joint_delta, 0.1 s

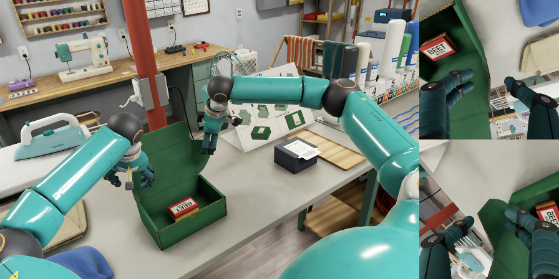R joints 119 57 -76 82 79 -79 -94, 681 -158 197, 46 -1 -89, -75 53 -40, 49, tips 0 -34 146, 12 33 146, -12 33 146. L joints 111 55 -62 93 72 -88 -53, 637 116 197, 47 -2 -88, 37 91 18, 49, tips 0 34 146, 12 -33 146, -12 -32 146. Torso joints 397. Base. Camera -39 253 674, 75 -44 -49, -55 -83 -9

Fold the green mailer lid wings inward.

R488491498485492513509490t500505500i500496500m500496500 L489494496494488511512490t500494500i500504500m500504500 B500500500
